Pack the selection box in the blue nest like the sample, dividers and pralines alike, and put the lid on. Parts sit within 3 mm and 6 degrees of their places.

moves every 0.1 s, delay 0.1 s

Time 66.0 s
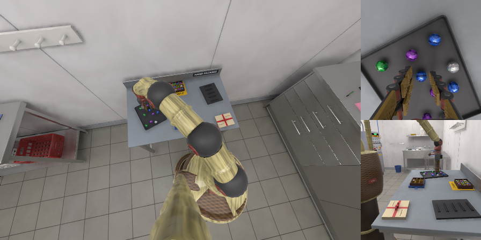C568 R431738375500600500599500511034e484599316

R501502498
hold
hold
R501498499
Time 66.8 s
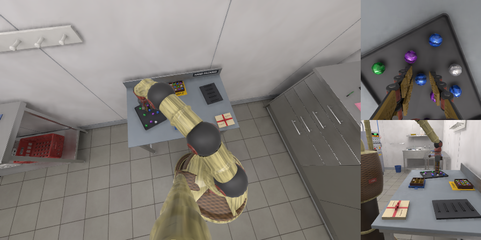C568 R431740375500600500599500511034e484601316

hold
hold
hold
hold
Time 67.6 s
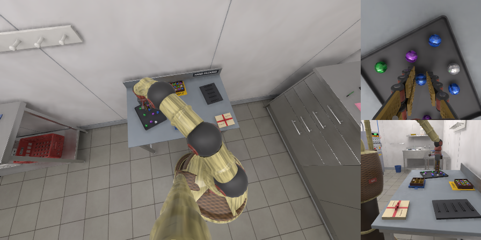C568 R431737375500600500599500511022e484599315

R532475487
R546485482
R554494479
R556498479
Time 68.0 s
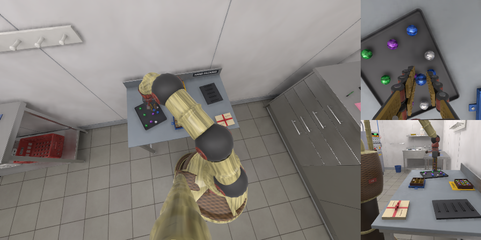C568 R446729370500600500599500511022e491585313

R556499479
R555499478
R555497478
R556497478
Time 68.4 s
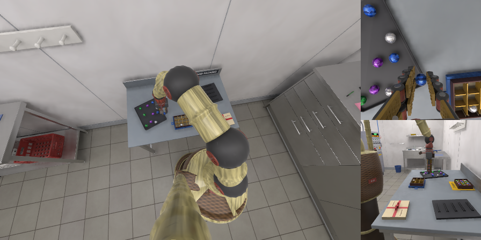C568 R469729361499600500599500511022e502575310

R556498478
R556499479
R555498479
R555498479
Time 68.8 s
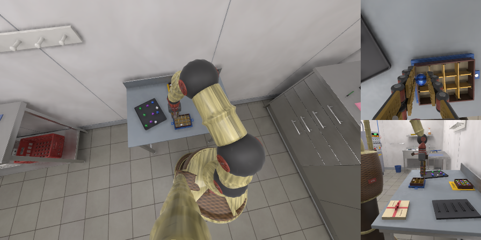C568 R492729352499600500599500511022e514568309

R551499480
R545500482
R535503486
R524506490
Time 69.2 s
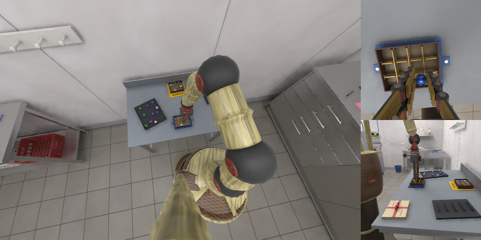C568 R512730345500600500599500511022e525564307

R514508494
R506508497
R501505499
R500501499500500500500
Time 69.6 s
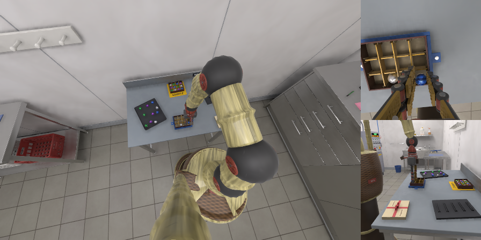C568 R517734343500600500599500511022e528566309

hold
hold
hold
R501499499500500500511
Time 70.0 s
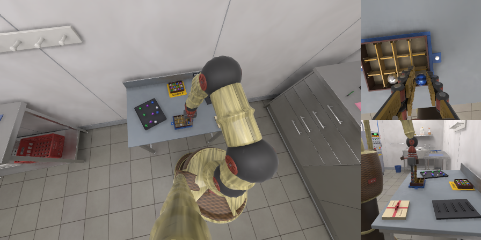C568 R517734343500600500599500511022e528566310

hold
hold
hold
hold
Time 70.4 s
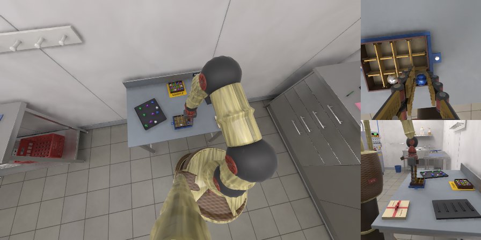C568 R518734343500600500599500511025e528567310

hold
hold
hold
R498495500
R493490501
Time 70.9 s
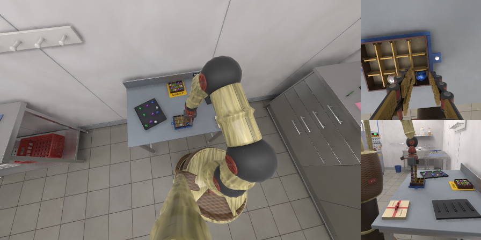C568 R517734343500600500599500511033e528567310

R481489504
R466493507
R453497511
R445498514
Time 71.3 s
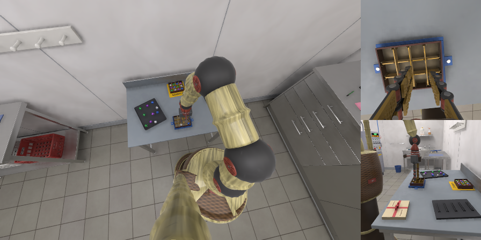C568 R506731346501600500599500511033e523565308

R443498515
R443498515
R443498514
R443498514
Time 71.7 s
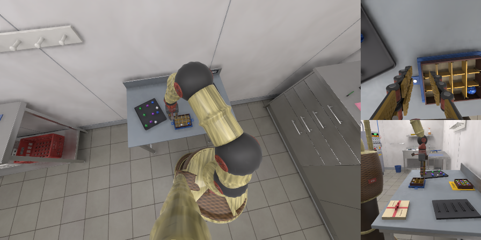C568 R483731353501600499599499511033e511570308

R443499514
R443499514
R443499514
R443498515
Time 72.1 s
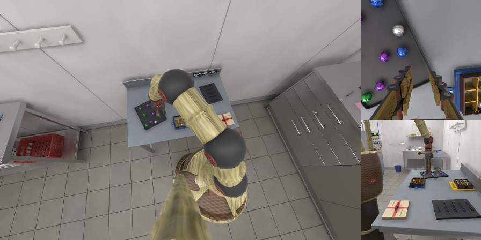C568 R458731359501600499599499511033e498577309

R444498514
R445498513
R450499512
R458500510
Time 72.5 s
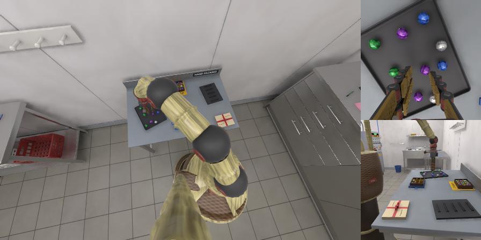C568 R434731365501600499599499511033e487587310

R471502507
R485505504
R495505501
R499502499
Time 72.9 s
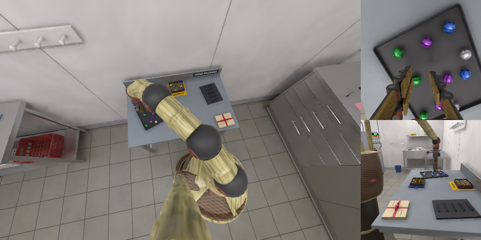C568 R424733368501600499599499511033e481596311

hold
R501498498
hold
hold
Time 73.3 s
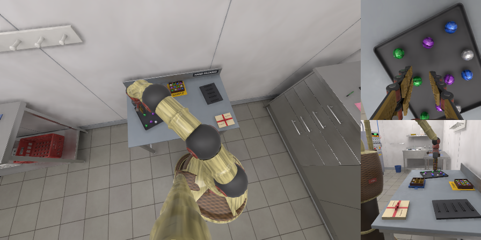C568 R423734368500600499599500511033e480597311

R499498494
R497498490
R496498488
R496498489
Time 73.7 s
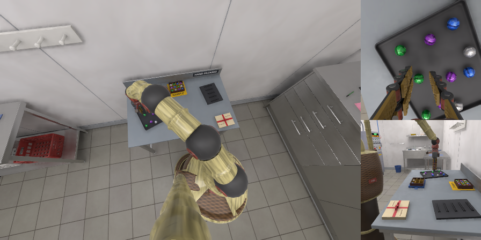C568 R422734366500600499599500511033e480596310

hold
hold
hold
R502506498
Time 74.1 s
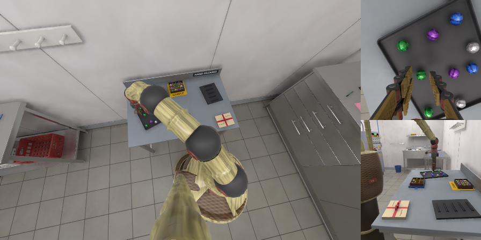C568 R421734364500600499599500511033e479596309

R502513498501500500500
R502515498
R500510499
R500504498
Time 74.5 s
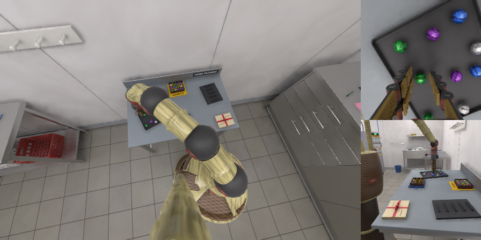C568 R421739364500600500599500511033e478599310

R501500498
hold
hold
R501498499500500500487
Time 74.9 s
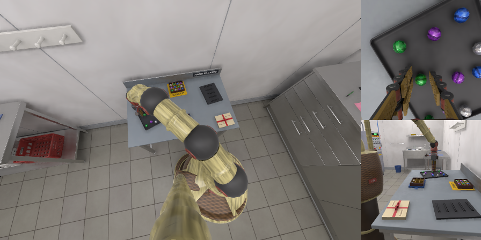C568 R421740364500600500599500511033e478600310

hold
hold
hold
hold
hold
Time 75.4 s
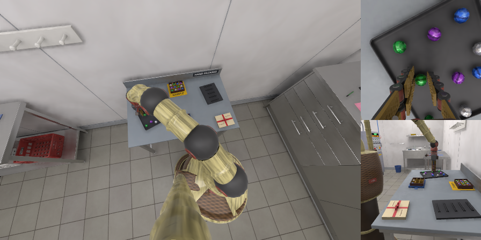C568 R421740364500600500599500511023e478600310

R501496498
R501490499500500500497
R502482498
R510474496
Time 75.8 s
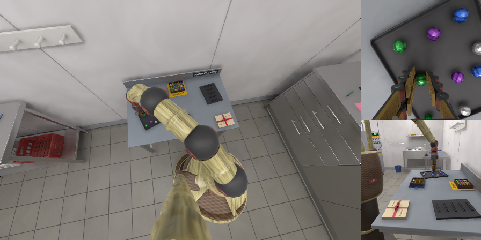C568 R421739364500600500599500511022e478599310

R522471492
R538478487
R549489482
R555497480
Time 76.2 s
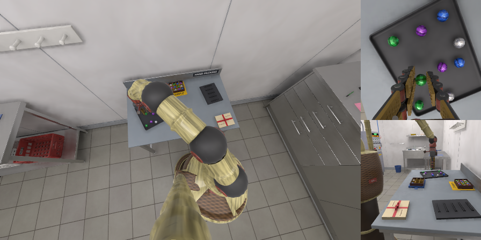C568 R430729361500600501599500511022e485587307

R555498480
R554498480
R554498480
R555498480
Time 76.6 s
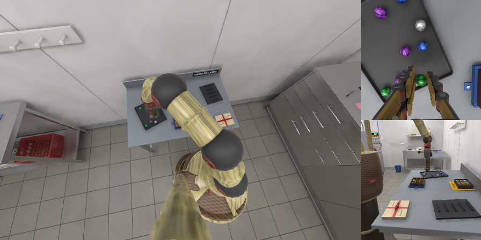C568 R452729353499600500599501511022e494576305

R555498480
R554498481
R552498481
R547500482
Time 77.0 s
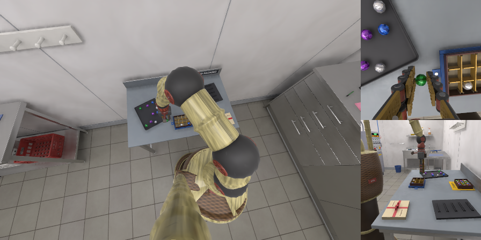C568 R475729346499600500599501511022e505568303

R540501485
R528505490
R518507493
R509508496
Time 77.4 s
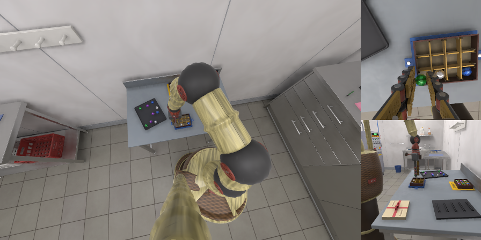C568 R491731340500600500599500511022e513566303

R503506498500500500500
R500503499
hold
R501498499
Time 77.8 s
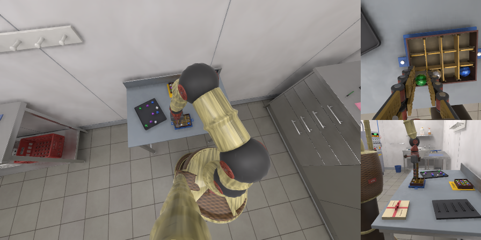C568 R494734339500600500599500511022e513568305

hold
R501498498500500500511
hold
hold
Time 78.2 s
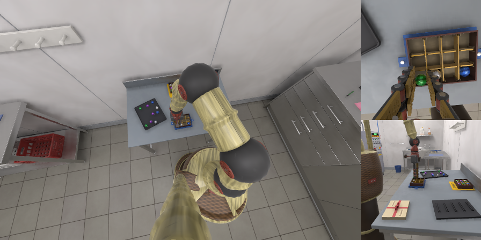C568 R494734339500600500599500511022e513568305

hold
hold
hold
R500498499
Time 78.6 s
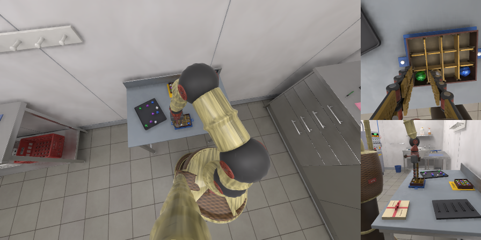C568 R494734339500600500599500511033e513568305

R495494499
R487489500
R471490500
R455494501
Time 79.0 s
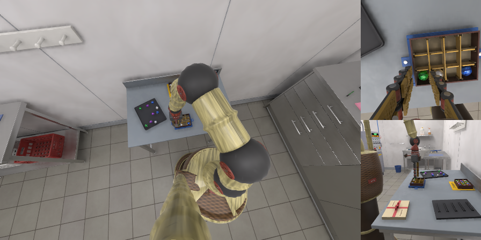C568 R489731339500600500599500511033e510567303

R444498501
R439499501
R439499501
R440498501
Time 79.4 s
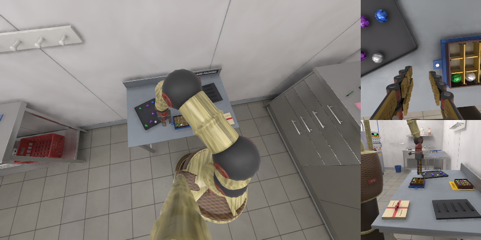C568 R469731340501600500599499511033e501570301

R441497501
R443498501
R450500501
R460502500
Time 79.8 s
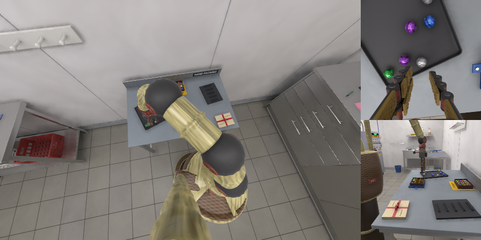C568 R444731341501600500599499511033e488576299

R475504500
R488506499
R497504499
R500500499
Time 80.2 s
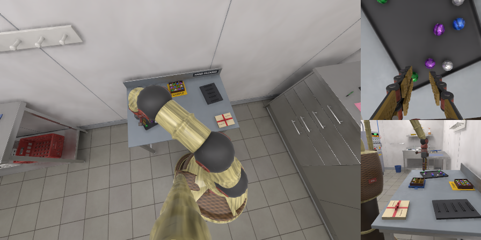C568 R432733341501600500599499511033e483582299

hold
hold
R496499496500496500500
R492499494500491500500
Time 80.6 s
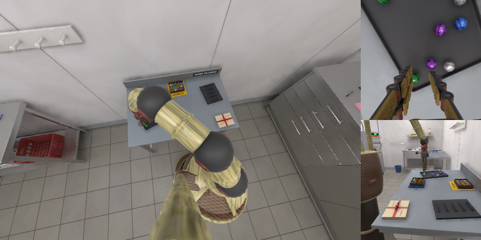C568 R431734341500600500599500512033e481583299

R491499493501490500500
R493498494501492500500
R496498496500495500500
hold
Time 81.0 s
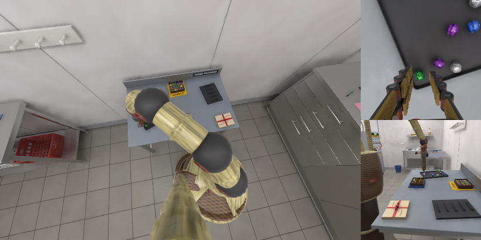C568 R428734339500600500597500524033e480583297

hold
hold
R501504498500499500500
R501509498500498500500
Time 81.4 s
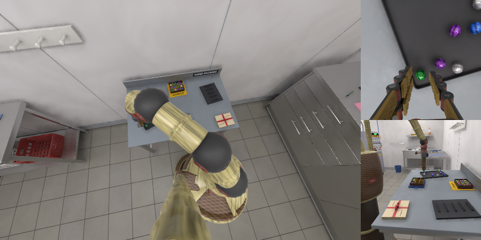C568 R427734339500600500597500525033e480583297

R501510498
R500506499500499501500
R503503499500498501500
R505502499
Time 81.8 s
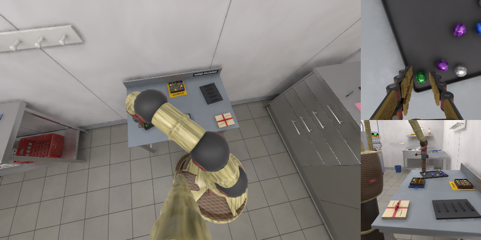C568 R427738339500600500596500527033e479586298

R506500500500499500500
R506499501500499500500
R507499501
R507499501501499500500
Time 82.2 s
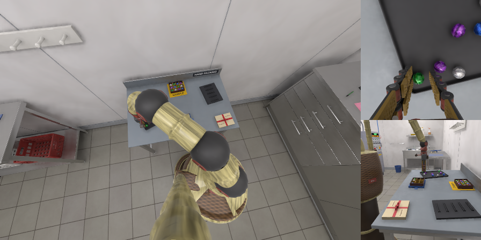C568 R429739339500600499596500529033e479587299

R505500500501498500500
R503502499
hold
hold
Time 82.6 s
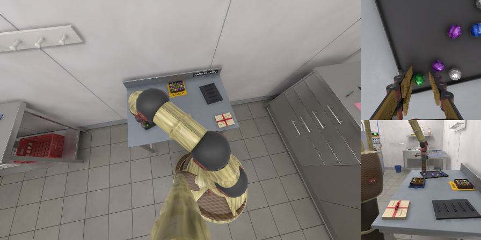C568 R431740340500600500595500531033e480587299

hold
R501498499
R501498499500500500487
hold
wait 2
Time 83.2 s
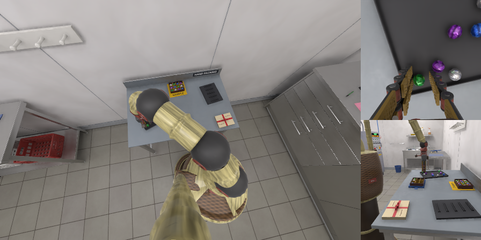C568 R431740340500600500595500531033e480587299

hold
hold
hold
hold
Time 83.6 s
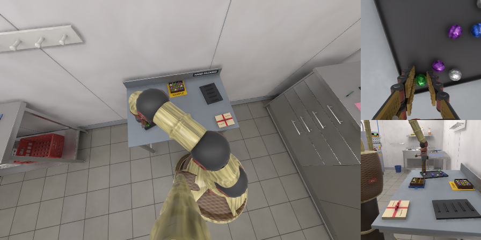C568 R431740340500600500595500531023e480587299

R501497499
R501490499500500500497
R503482499
R511474500
R524472501
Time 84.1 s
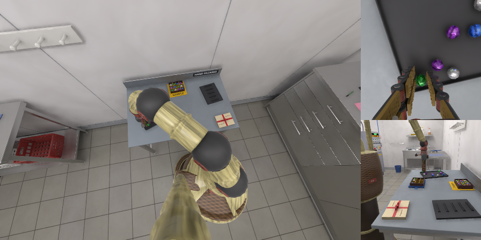C568 R431737340500600500595500531022e481584299

R539479504
R552490506
R558497507
R558498507
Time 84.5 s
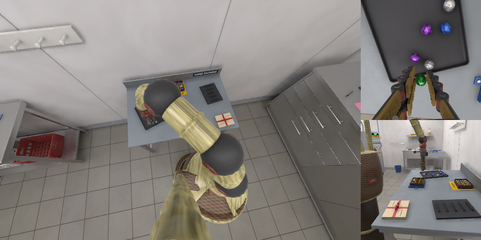C568 R446729342499600500595500531022e491575300

R558498506
R558498506
R558498506
R558499506
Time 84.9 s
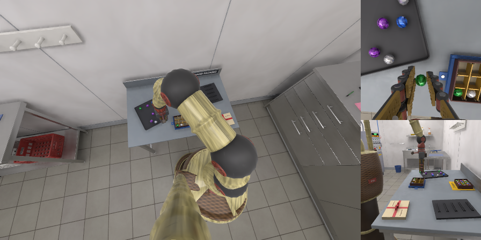C568 R470729345499600500595501531022e503569303

R558499506
R556499506
R550500506
R542502505
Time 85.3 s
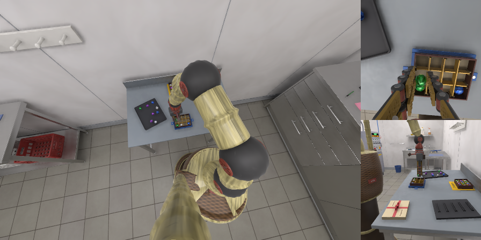C568 R494729348499600500595501531022e516566307

R529507503
R516510501
R507510500
R502507499
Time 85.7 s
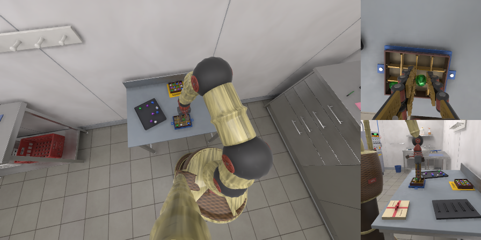C568 R507733350500600500595500531022e522568310

R501503499500500500500
hold
hold
hold
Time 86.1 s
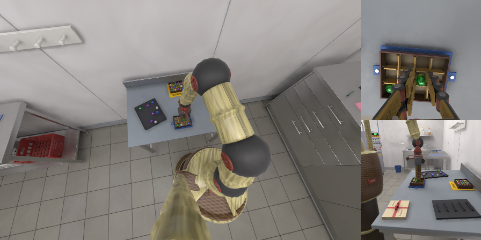C568 R508735350500600500595500531022e523570311

R500498499500500500511
hold
hold
hold
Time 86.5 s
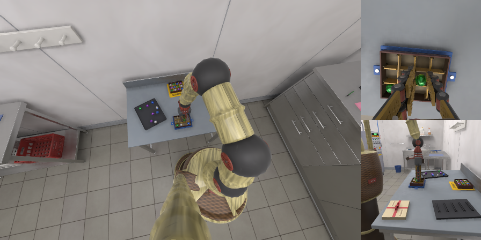C568 R507735350500600500595500531022e522570312

hold
hold
hold
hold
